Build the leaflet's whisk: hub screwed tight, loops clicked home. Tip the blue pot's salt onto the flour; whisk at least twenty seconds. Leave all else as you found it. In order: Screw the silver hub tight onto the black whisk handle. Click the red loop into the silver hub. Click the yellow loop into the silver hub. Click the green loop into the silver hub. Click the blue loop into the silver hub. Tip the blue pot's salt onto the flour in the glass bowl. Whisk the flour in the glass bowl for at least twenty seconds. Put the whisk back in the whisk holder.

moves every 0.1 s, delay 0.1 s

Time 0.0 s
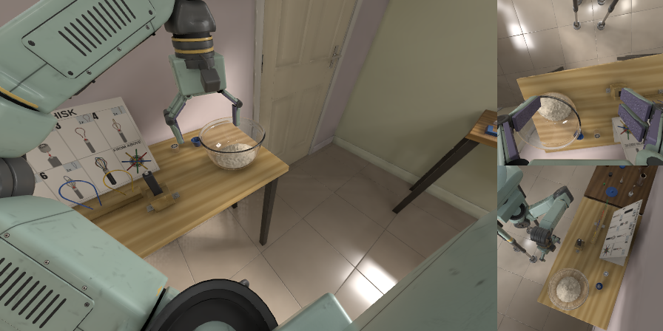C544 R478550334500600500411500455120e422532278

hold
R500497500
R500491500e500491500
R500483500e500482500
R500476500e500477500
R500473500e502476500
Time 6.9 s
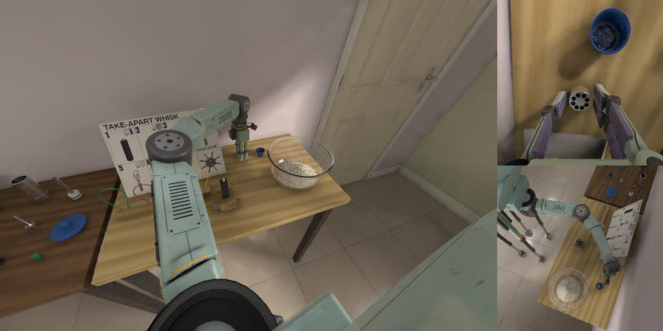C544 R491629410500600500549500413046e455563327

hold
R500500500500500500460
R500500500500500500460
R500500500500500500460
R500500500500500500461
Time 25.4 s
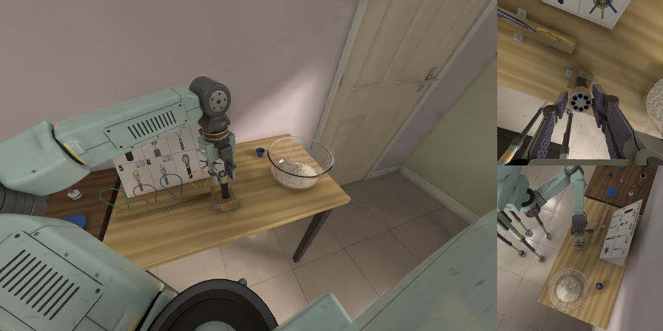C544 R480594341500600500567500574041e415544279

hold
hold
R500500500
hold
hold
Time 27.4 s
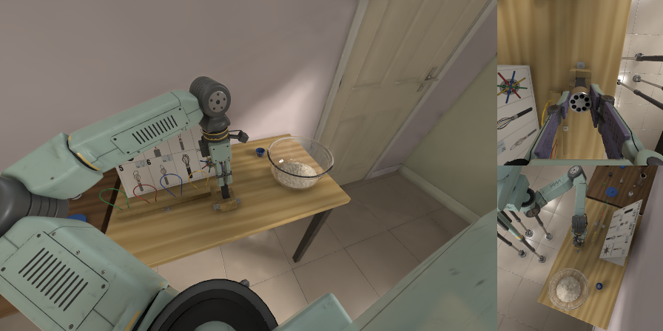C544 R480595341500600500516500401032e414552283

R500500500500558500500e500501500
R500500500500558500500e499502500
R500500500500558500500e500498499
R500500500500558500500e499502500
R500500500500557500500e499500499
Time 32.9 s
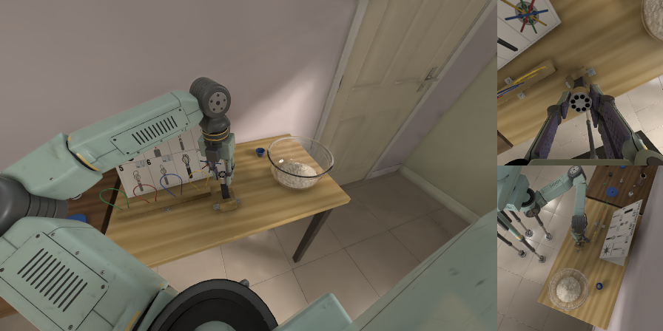C544 R480595341500600500591500459032e414552282

R500500500500560500500e501498500
R500500500500560500500e501497499
R500500500500561500500e500500500
R500500500500561500500e500503502
R500500500500560500500e500503502
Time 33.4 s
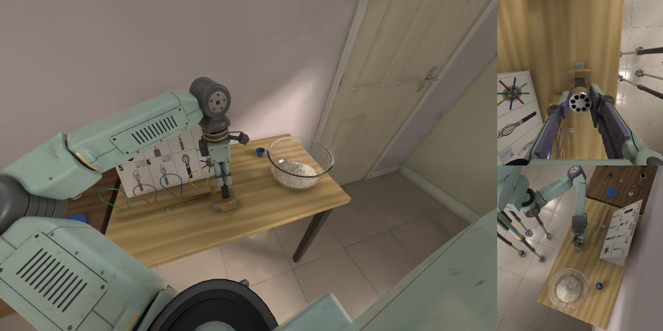C544 R480595341500600500504500400032e414553282

R500500500500560500500e500498499
R500500500500558500500e500501501
R500500500500551500500e500499500
R500500500500540500500e501497499
R500500500500530500500
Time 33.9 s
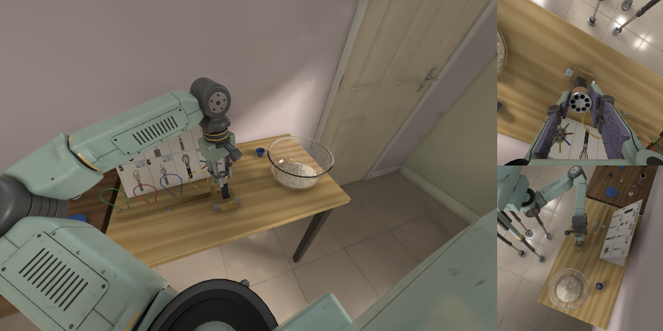C544 R480595341500600500421500439032e414552282

R500500500500523500500
R500500500500520500500
R500500500500519500500e500497499
R500500500500519500500e501489495
R500500500500519500500
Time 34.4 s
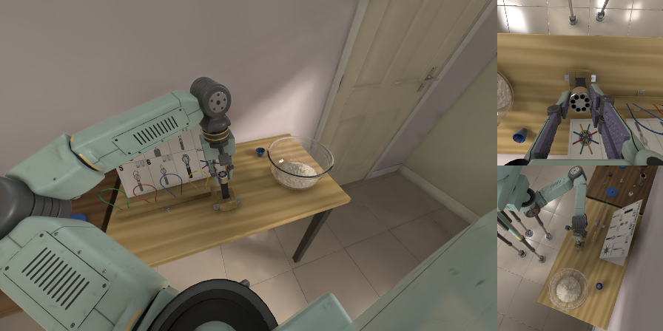C544 R480595341500600500404500473032e414552283

R499500500500519500500
R499500500500520500500e499505502
R499500500500520500500e500497498
R500500500500519500500e501491496
R500500500500494500500e500502501
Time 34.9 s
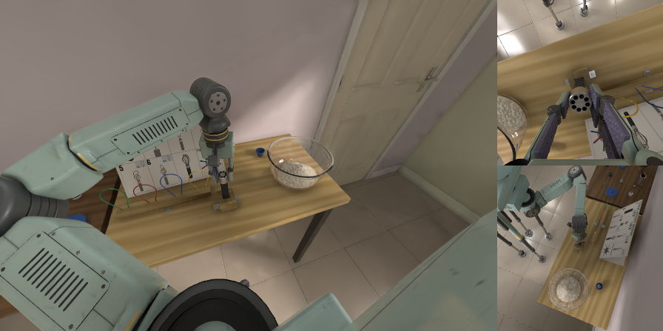C544 R480595341500600500400500505033e414551282

hold
hold
hold
hold
R500500500500499500510
R500500500500500500509
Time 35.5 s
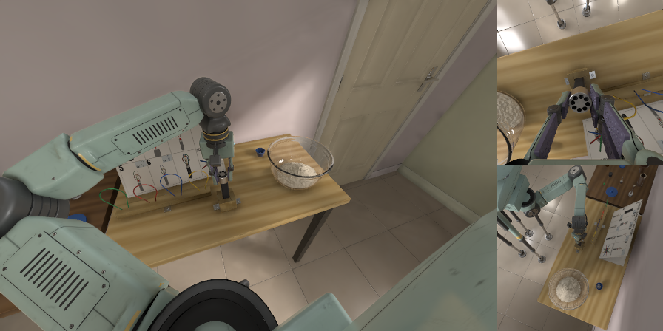C544 R480595341500600500400500494032e414553283

R500500500500500500500
hold
hold
hold
R500491500
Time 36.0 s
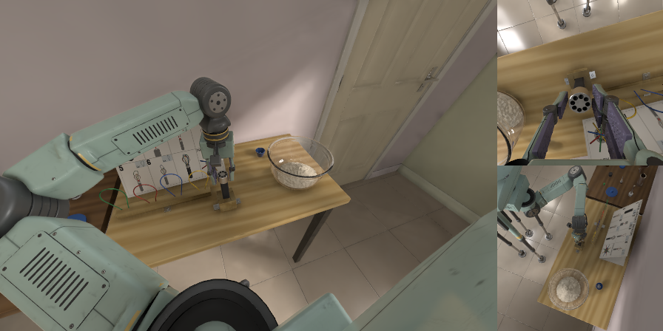C544 R480595341500600500400500493041e414553283

R499481500
R496474499500497500500
R490472499500492500485
R477478499500483500500
R465486499500474500500
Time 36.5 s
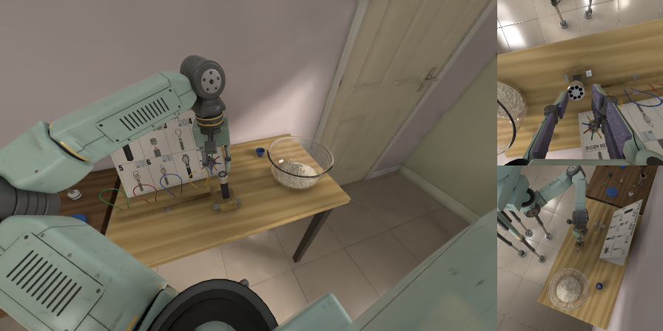C544 R475583341500600500402500481033e414547279

R453489498500465500500
R446490498500459500500
R441494498500456500500
R441500498500456500500
R443509498499455501500e498493470
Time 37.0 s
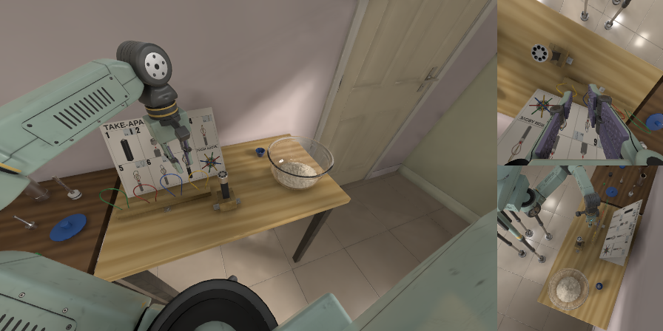C544 R447579340501600500441501419026e410544261

R445515498499456501500
R447520498500457501500
R450523498501460501500
R457522498500466501500
R465520499500471501500
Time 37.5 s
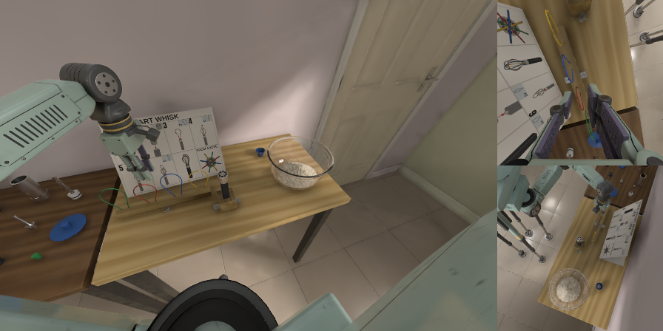C544 R420589339500600500512500401026e409544251

R476521500500480501500
R486522500500489500500
R495520500501495500500
R499516500
hold
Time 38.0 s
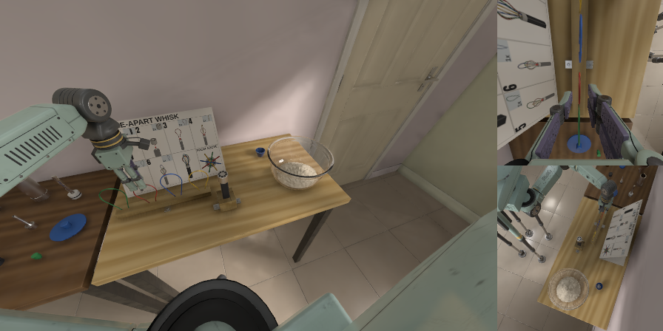C544 R412600339500600500533500406026e408548249

R500503500
hold
hold
hold
R500499500500500500486
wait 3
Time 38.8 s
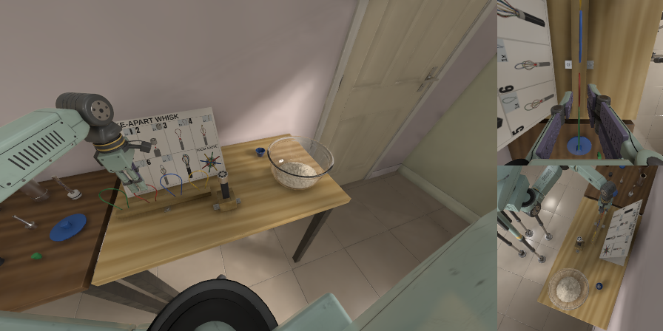C544 R412600339500600500533500406018e408548249

hold
hold
R500500500499500500488
hold
hold
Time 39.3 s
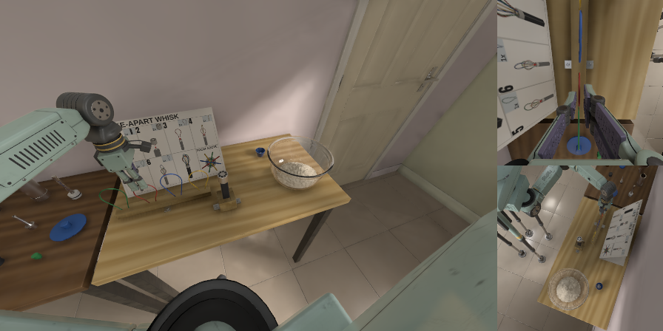C544 R412600339500600499533499406007e408548249

hold
hold
hold
hold
hold
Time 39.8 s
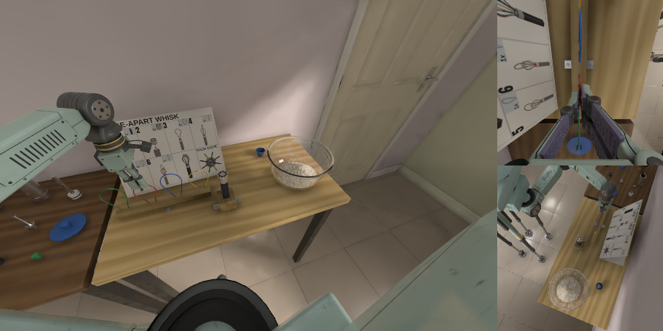C544 R412600339500600499532499405002e408548249

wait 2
R500489500
R500477500
R501461500
R503452499
R511446497500499500500
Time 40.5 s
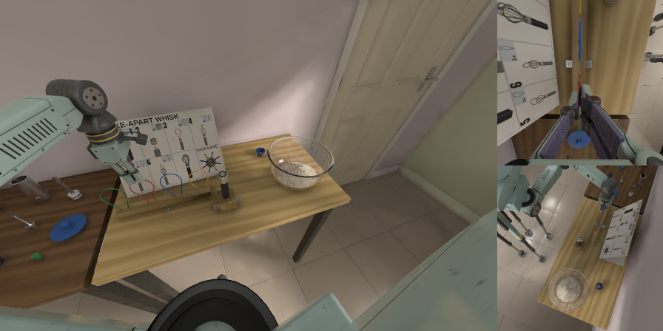C544 R413589339500600500533500406002e410542250

R521448494500497500500
R536459490500494500500e509482499
R548472487500492500500e506489497
R556482486499491500500e504492499
R560486487499490499500e503495505
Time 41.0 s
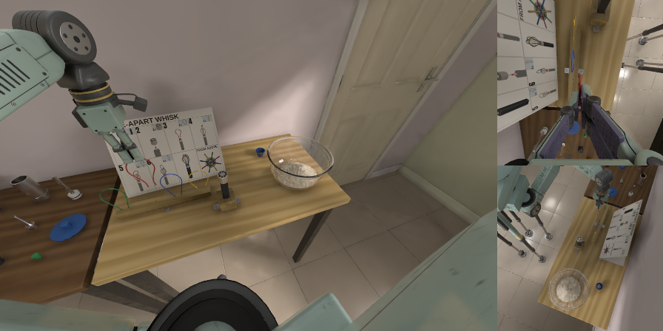C544 R430567334499600501541501409002e415533249

R562488493499490499500e504495514
R561488500499490499500e506494525
R561487509500490499500e507496538
R556487515500490499500e511494543
R549489518500491499500e513496544
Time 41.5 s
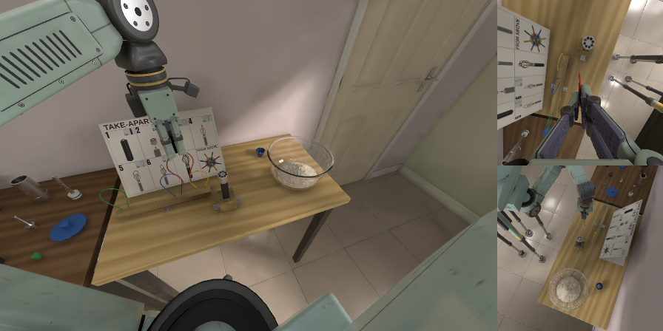C544 R462560334500600500557500418002e419529264

R541490517500493500500e515496539
R531494514500495500500e511500531
R523497510500496499500e507505525
R513505506e501508515
R505510503e498507506
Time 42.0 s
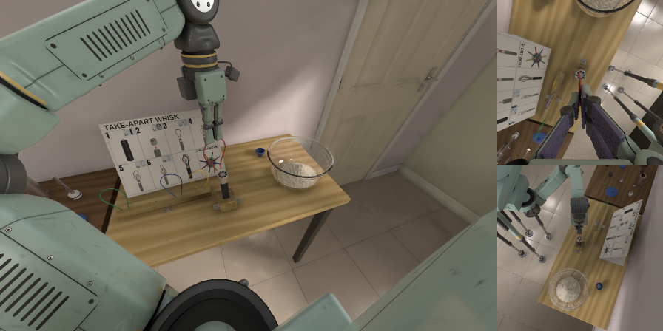C544 R480556341500600499566499425002e424530280

R501508500e498503500
Re499501499
R499500500
hold
hold
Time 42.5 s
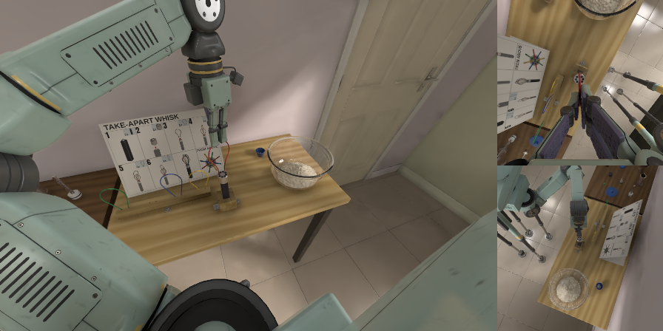C544 R480559341500600499566499425002e423531280

hold
R500501500500499500500
R499502500499497499500
R498504501498497498500
R498505501
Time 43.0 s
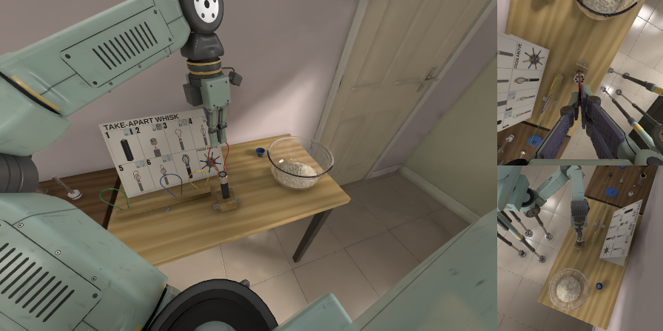C544 R480560341502600498568497427002e423531279

R500506500
R500506499
R500500500
hold
hold
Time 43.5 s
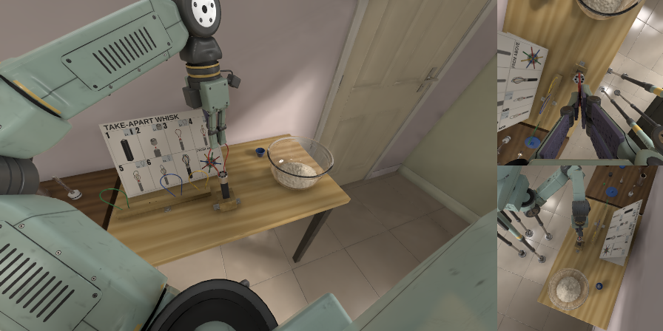C544 R480561341502600498568497427002e423532279

hold
hold
hold
R500498500
R500497500
R500496500
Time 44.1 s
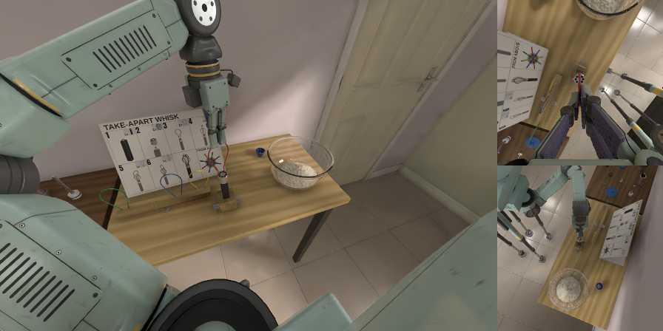C544 R480560342502600498568497427002e423531280

R500496500
hold
hold
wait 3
R500501499
R500502498
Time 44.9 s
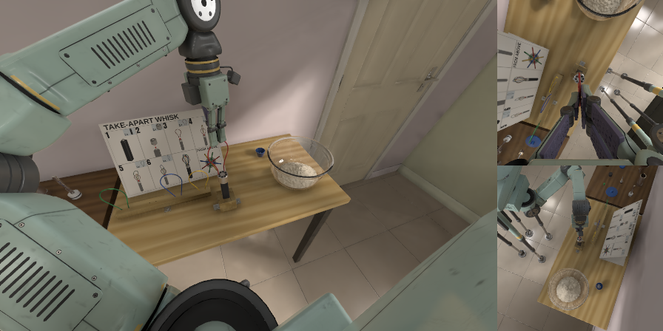C544 R480559341502600498568497427002e423531279

R500503498
R500505499
R500506500
R500506500
R500500500
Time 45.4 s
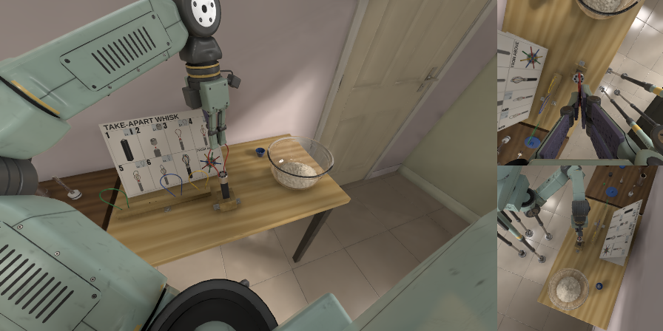C543 R480561341502600498568497427002e422532279

hold
hold
hold
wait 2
R500498500
R500497500
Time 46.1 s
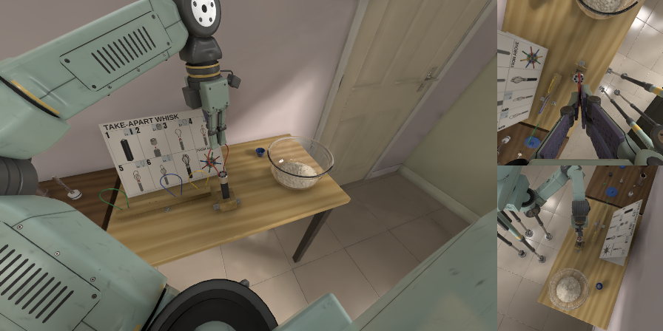C544 R480560341502600498568497427002e422532279

R500496500
R500496500
hold
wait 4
R501501501
R502502502499500500500
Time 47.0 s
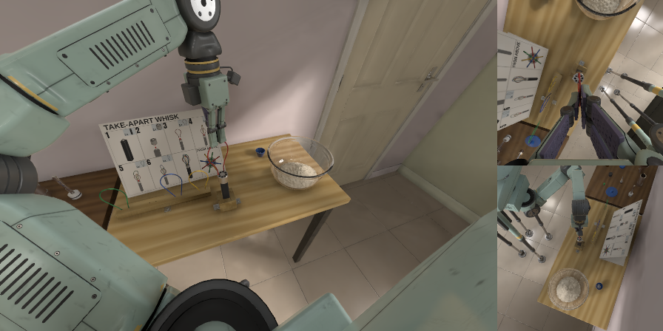C544 R480559341502600498568497427002e423531279

R502504502
R501505501
R500505500
R500505500
R500506500
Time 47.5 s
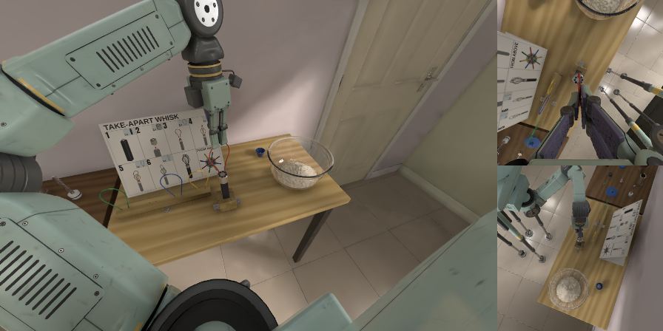C544 R480561341502600497568496427002e423532280

R500506500
R500506500
R500506500
R500505500
R500500500
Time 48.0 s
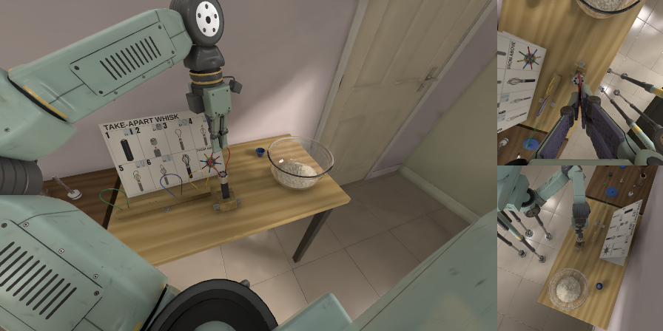C543 R480564341502600497568496427002e422533280

hold
hold
hold
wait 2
R500504500
R500508500
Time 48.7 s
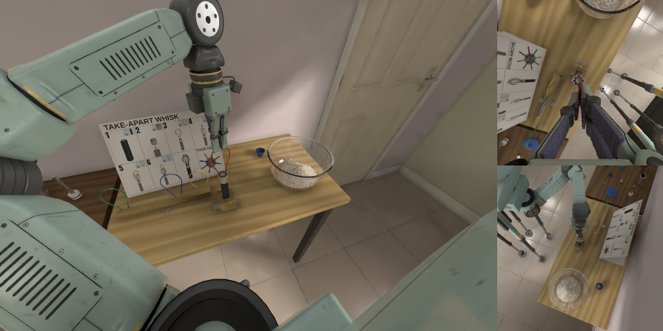C544 R480564341502600497568496427002e422533280

R499510500
R499512501
R499513501
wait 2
R499515501
R499516501
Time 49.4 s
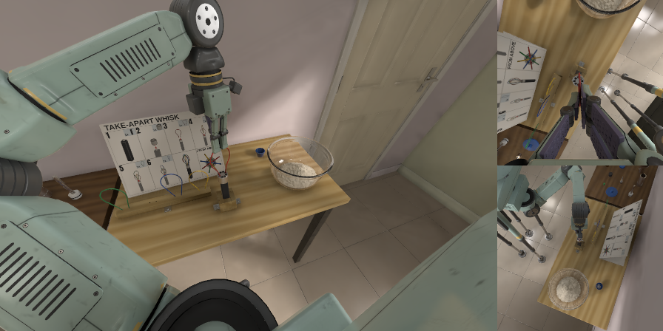C543 R480564342502600497568497427002e422533280

R499516501
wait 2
R500508501
R500501501499500500510
R499499501499500500509
hold
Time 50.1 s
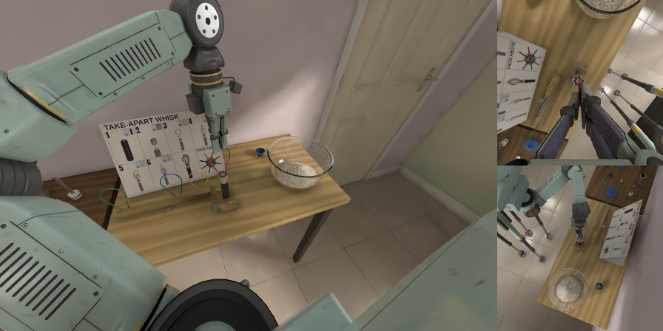C544 R480564341502600497568496427008e422533280

hold
hold
hold
hold
hold
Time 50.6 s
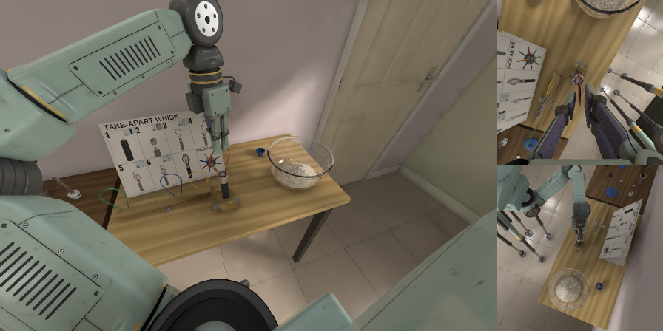C544 R480564341502600497568496427015e422533280

hold
hold
hold
hold
hold
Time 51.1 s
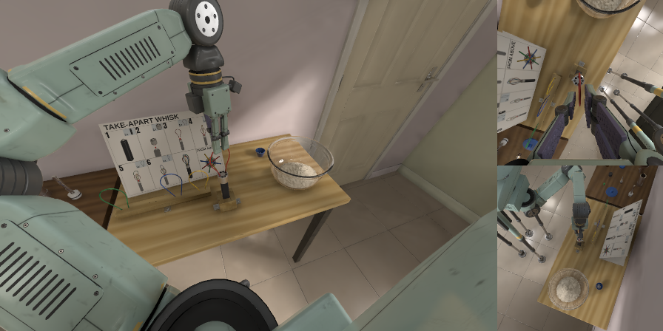C544 R480564341502600497568496427015e422533280

hold
hold
hold
hold
hold
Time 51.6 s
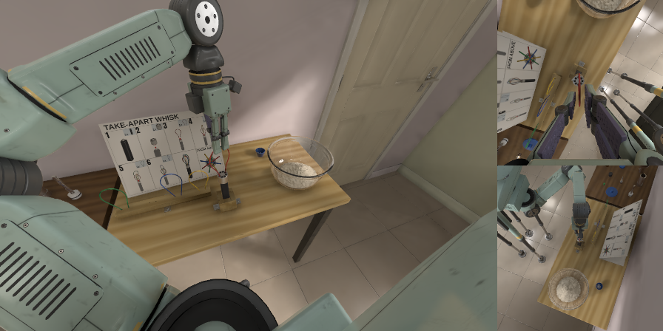C544 R480564341502600497568496427015e422533280

R500490500
R498481501
R490478505500504500500
R480482510501508500511
R470490514501512501500
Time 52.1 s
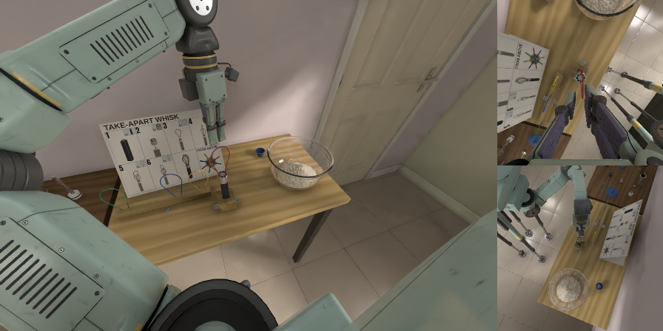C544 R476556344502600497564496423015e423531281

R464500516501515501500
R464519517501517501500
R467537516502517501500e485522495
R474549513502515501500e485518488
R479552509502512501500
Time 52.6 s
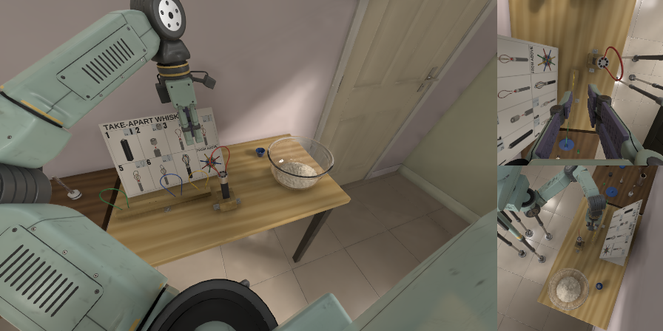C544 R459568352501600499539499408026e417541280

R487554506501508501500
R494553503
R498548501e493511492
R500539500e496502491
R500527500501501500500e497503495
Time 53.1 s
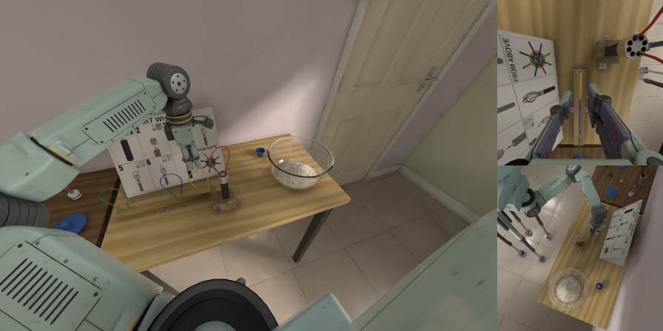C544 R455594353500600500533500405026e412550276

R500519500
R500509500500500500500
hold
hold
hold
R500499500500500500486
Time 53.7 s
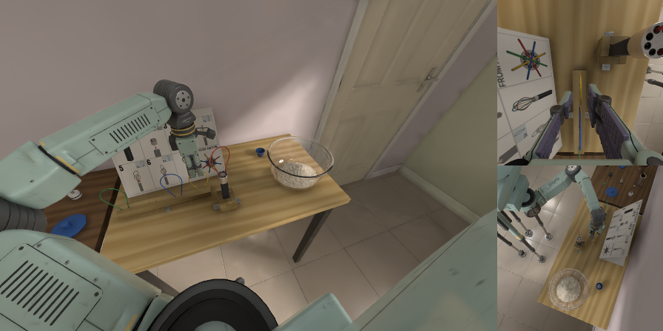C544 R455599353500600500532500405026e411552276

R500499500500500500474
hold
hold
hold
hold
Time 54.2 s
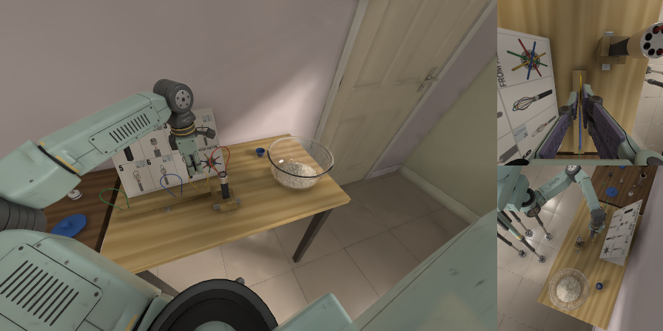C544 R455599353500600500532500405003e411552276

hold
hold
hold
hold
hold
R500490500
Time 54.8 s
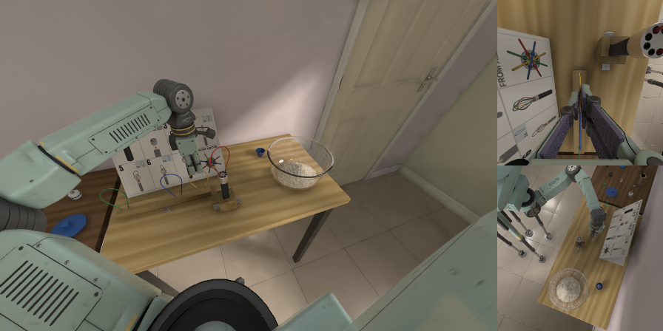C544 R455599353500600500532500405002e411552276

R500479500
R501470499501503500500
R502465497501507500500
R505456495503515499500
R508448492505522499500
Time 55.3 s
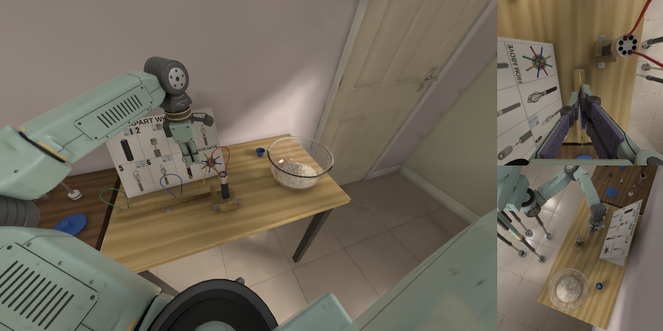C544 R456582352501600502521502402002e413546275

R509442490506527500500
R510441490506529499500
R510439490506530499500
R510440490506529499500
R512441489506529499500
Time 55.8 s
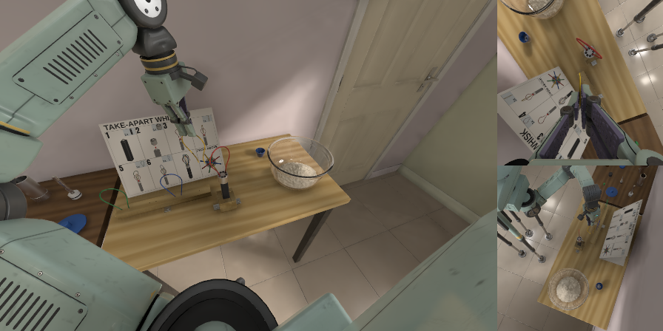C544 R461551347506599513470514406002e417539275

R513445487506529499500e512480501
R518457481505527499500e510480494
R521471477504522498500e505486491
R520483479503517498500e501494493
R516492484502513498500e499499497
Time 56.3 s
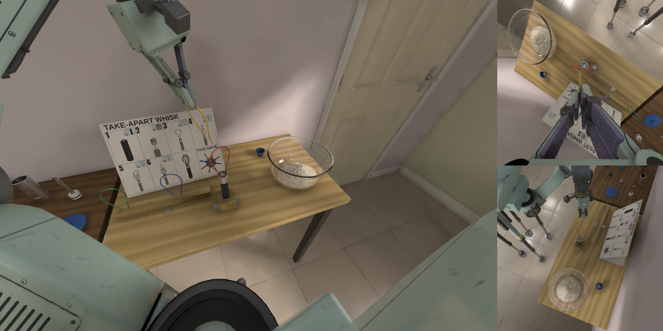C544 R471530337515597517433523429002e420531273

R510504492500507499500
R507513499
R505518503
R505520505499500501500
R508522508496500504500
